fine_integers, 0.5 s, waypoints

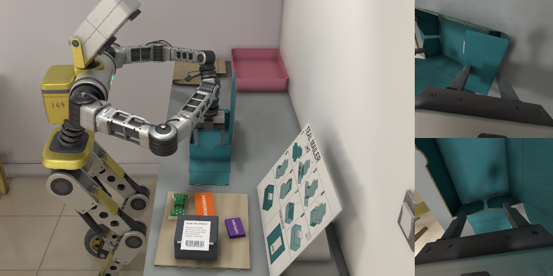R 460 -119 83, 1 0 -100, 100 -8 1, 83. L 485 129 88, 10 -45 -89, 7 89 -45, 60. Base. Camera 380 -1558 1001, 4 85 -53, 100 -5 0
46031,-11894,8255,23088,21280,138,8274,48543,12935,8835,631,29484,-7021,5984,0,0,0

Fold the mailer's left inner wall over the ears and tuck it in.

45820,-11913,5960,23095,21308,-24,8365,48434,11407,8343,361,28736,-6714,5987,14,8,4
